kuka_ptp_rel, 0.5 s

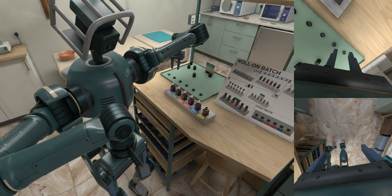R joints 113 54 -91 120 -70 98 -112, 366 -199 232, 0 0 -100, 0 -100 0, 110. L joints 123 42 83 105 69 70 137, 13 626 129, 0 -2 -100, -98 -19 0, 35. Torso joints 441. Base. Camera 580 -348 685, -53 60 -60, 77 64 -4

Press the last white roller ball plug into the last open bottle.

L: PTP_REL {A1 1.00, A2 21.78, A3 0.05, A4 -21.27, A5 2.08, A6 -0.83, A7 8.86}
